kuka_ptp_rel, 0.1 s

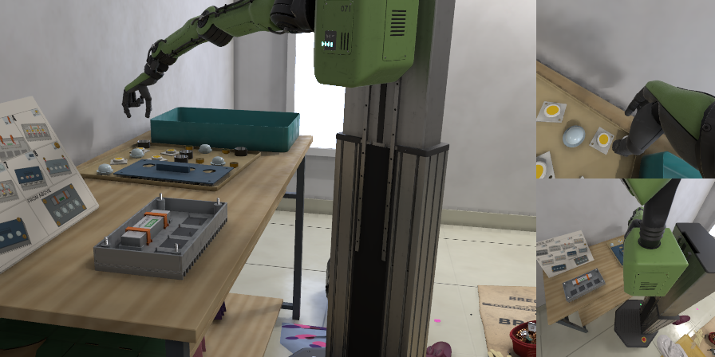R joints -63 79 20 41 132, 74 -843 134, 1 7 -100, 51 -86 -5, 32, tips 15 14 124, 15 79 125, 6 44 74, -10 40 66. Torso joints 734. Base. Camera 1097 733 461, -69 -66 -28, -69 72 2

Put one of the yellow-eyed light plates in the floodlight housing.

PTP_REL {A1 0.00, A2 0.00, A3 -0.09, A4 0.12, A5 0.00}
GRIP(32.8)
SET_torso({t1 -9.8})
